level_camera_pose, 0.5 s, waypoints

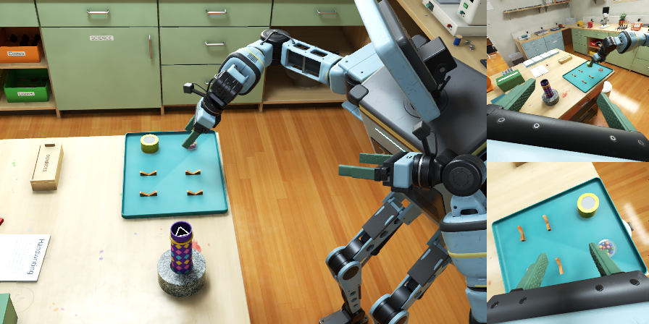R -104 972 1253, -52 85 -1, 2 2 100, 74. L 274 682 813, -83 32 45, 55 35 76, 110. Camera 1091, 4 65 76, 100 -6 0
R474743563448585499502502600074 L568671453417532545555535576110

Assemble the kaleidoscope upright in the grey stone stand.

R474752586459591505509499600074
